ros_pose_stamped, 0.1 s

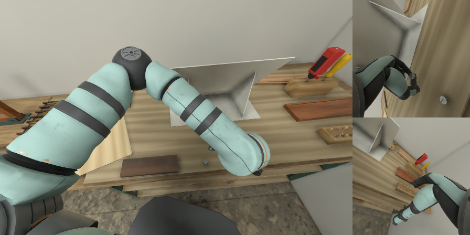R 350 -459 285, -1 0 -100, 100 0 -1, 81, tips 13 -10 103, 18 89 104, 3 90 105. L 384 -28 74, 1 32 -95, -100 2 -1, 3, tips 15 -28 90, 15 -48 91, 5 -38 53. Base. Head 15 42. Camera 161 19 480, 59 19 -78, 26 -97 -5
right_pose: {position: {x: 0.3503, y: -0.4587, z: 0.2850}, orientation: {x: -0.707, y: -0.707, z: 0.002, w: 0.002}}
right_gripper: {position: 0.0806}
right_thumb: {thumb_x: 0.0126, thumb_y: -0.0103, thumb_z: 0.1033}
right_index: {index_x: 0.0178, index_y: 0.0890, index_z: 0.1043}
right_middle: {middle_x: 0.0034, middle_y: 0.0896, middle_z: 0.1053}
left_pose: {position: {x: 0.3840, y: -0.0277, z: 0.0735}, orientation: {x: -0.691, y: 0.705, z: 0.112, w: 0.120}}
left_gripper: {position: 0.0027}
left_thumb: {thumb_x: 0.0147, thumb_y: -0.0278, thumb_z: 0.0899}
left_index: {index_x: 0.0153, index_y: -0.0484, index_z: 0.0914}
left_middle: {middle_x: 0.0054, middle_y: -0.0378, middle_z: 0.0529}
base: {forward: 0.0000, left: 0.0000, turn_left: 0.000}
head: {pan: 0.262, tilt: 0.733}

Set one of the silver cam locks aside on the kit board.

right_pose: {position: {x: 0.3503, y: -0.4586, z: 0.2851}, orientation: {x: -0.707, y: -0.707, z: 0.002, w: 0.002}}
left_pose: {position: {x: 0.3807, y: -0.0768, z: 0.0593}, orientation: {x: -0.693, y: 0.703, z: 0.111, w: 0.113}}
left_gripper: {position: 0.0000}
left_thumb: {thumb_x: 0.0152, thumb_y: -0.0332, thumb_z: 0.0875}
left_index: {index_x: 0.0163, index_y: -0.0428, index_z: 0.0889}
left_middle: {middle_x: 0.0054, middle_y: -0.0379, middle_z: 0.0529}
